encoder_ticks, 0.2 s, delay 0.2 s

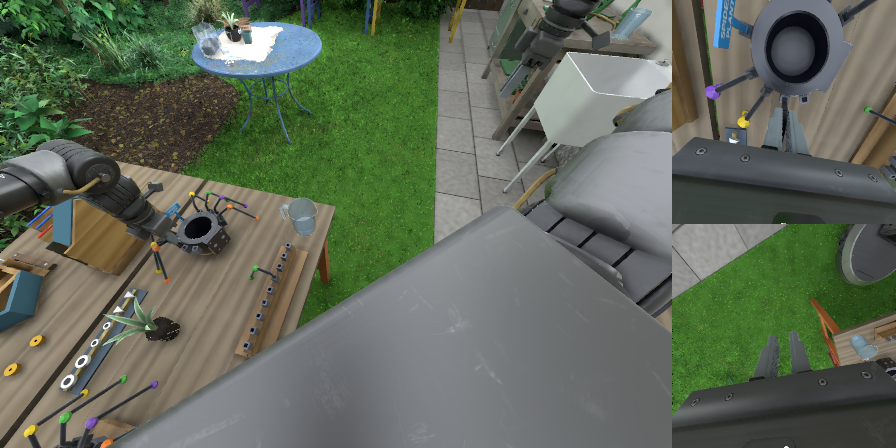R joints -15 129 -17 77 -55 48 -119, 395 -704 427, 12 7 -99, -54 84 0, 16. L joints 91 17 -115 67 -67 10 -88, 621 214 147, 0 0 -100, -76 -65 0, 7. Torso joints 836. Base. Camera 110 -35 718, 46 -28 -84, -51 -86 0
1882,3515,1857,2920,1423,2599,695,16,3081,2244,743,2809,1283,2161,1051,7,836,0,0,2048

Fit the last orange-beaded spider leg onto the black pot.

1881,3515,1857,2920,1423,2599,694,16,3076,2243,741,2801,1287,2164,1046,0,836,0,0,2048
